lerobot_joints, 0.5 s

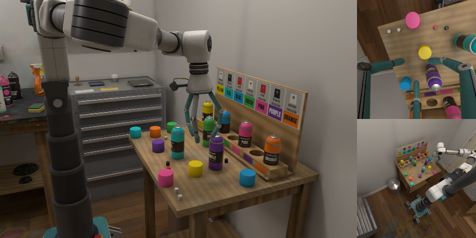R joints 89 82 -102 129 77 -82 2, 426 -413 1008, 3 -7 -100, 69 72 -3, 63, tips 0 -38 199, 33 19 200, -33 19 199. Torso joints 483. Base. Camera 29 -1172 1364, 36 87 -33, 92 -38 1
{"j1.pos": 88.5, "j2.pos": 81.7, "j3.pos": -101.9, "j4.pos": 128.8, "j5.pos": 76.7, "j6.pos": -81.6, "j7.pos": 2.1, "grip.pos": 36, "thumb_x.pos": 0.0, "thumb_y.pos": -38.1, "thumb_z.pos": 199.2, "index_x.pos": 33.2, "index_y.pos": 18.8, "index_z.pos": 199.6, "middle_x.pos": -33.1, "middle_y.pos": 18.9, "middle_z.pos": 199.2, "t1.pos": 483.3, "forward.pos": 0.0, "left.pos": 0.0, "turn_left.pos": 0.0}

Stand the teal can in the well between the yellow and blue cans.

{"j1.pos": 92.0, "j2.pos": 70.1, "j3.pos": -105.2, "j4.pos": 135.8, "j5.pos": 79.5, "j6.pos": -81.3, "j7.pos": -35.6, "grip.pos": 37, "thumb_x.pos": 0.0, "thumb_y.pos": -38.3, "thumb_z.pos": 199.2, "index_x.pos": 33.1, "index_y.pos": 18.7, "index_z.pos": 199.6, "middle_x.pos": -32.8, "middle_y.pos": 19.1, "middle_z.pos": 199.2, "t1.pos": 482.7, "forward.pos": 0.1, "left.pos": -0.2, "turn_left.pos": 0.0}
